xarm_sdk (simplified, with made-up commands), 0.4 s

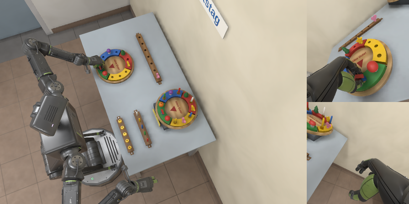R 350 -430 235, 5 -1 -100, 99 -15 5, 60, tips 15 9 125, 24 84 126, 6 84 125, -10 40 66, -21 39 60. L 326 470 66, 5 1 -100, -99 -13 -5, 7, tips 15 -35 124, 24 -55 126, 6 -58 125, -10 -43 56, -22 -42 51. Base. Camera 347 -509 1712, 14 33 -93, 93 -37 1
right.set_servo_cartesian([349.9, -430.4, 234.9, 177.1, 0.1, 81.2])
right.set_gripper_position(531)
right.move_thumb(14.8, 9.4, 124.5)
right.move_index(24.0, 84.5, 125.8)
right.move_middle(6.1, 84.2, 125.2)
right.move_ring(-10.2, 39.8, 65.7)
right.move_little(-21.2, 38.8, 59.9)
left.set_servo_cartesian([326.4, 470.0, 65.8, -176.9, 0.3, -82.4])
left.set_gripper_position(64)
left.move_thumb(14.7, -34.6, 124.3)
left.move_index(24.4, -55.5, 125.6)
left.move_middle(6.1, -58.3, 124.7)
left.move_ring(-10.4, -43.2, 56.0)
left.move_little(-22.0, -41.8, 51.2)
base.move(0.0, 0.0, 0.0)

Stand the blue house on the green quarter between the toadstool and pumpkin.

right.set_servo_cartesian([349.8, -430.4, 235.0, 177.1, 0.1, 81.2])
right.set_gripper_position(535)
right.move_thumb(14.9, 9.4, 124.5)
right.move_index(24.0, 84.6, 125.8)
right.move_middle(6.0, 84.9, 125.3)
right.move_ring(-10.2, 39.9, 65.0)
right.move_little(-20.9, 38.7, 59.9)
left.set_servo_cartesian([326.5, 470.4, 60.2, -176.9, 0.3, -82.4])
left.set_gripper_position(0)
left.move_thumb(17.3, -49.6, 119.3)
left.move_index(22.4, -47.1, 122.5)
left.move_middle(5.9, -52.8, 122.1)
left.move_ring(-10.7, -42.8, 55.5)
left.move_little(-21.2, -40.9, 52.0)
